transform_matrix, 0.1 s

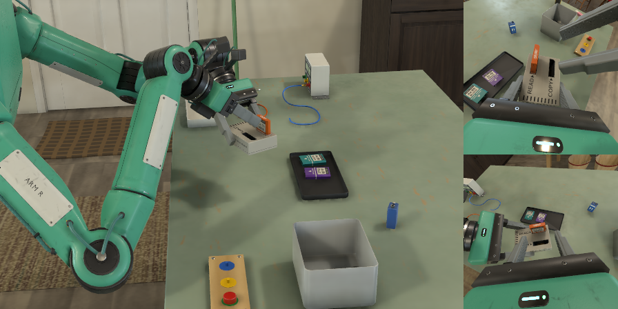R 609 -172 193, 72 26 -64, 34 -94 0, 58. L 620 -122 127, 26 -72 -65, -94 -35 0, 70. Camera 383 -1443 727, 14 89 -43, 98 -17 -4
right matrix: 0.602 0.339 0.723 0.609 0.217 -0.941 0.260 -0.172 0.768 0.000 -0.640 0.193; gripper: 0.058
left matrix: 0.226 -0.938 0.263 0.620 -0.606 -0.346 -0.716 -0.122 0.763 0.003 -0.647 0.127; gripper: 0.070

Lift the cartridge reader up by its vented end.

right matrix: 0.602 0.339 0.723 0.617 0.217 -0.941 0.260 -0.167 0.768 0.001 -0.640 0.186
left matrix: 0.225 -0.938 0.262 0.620 -0.605 -0.346 -0.717 -0.122 0.763 0.003 -0.646 0.128; gripper: 0.060
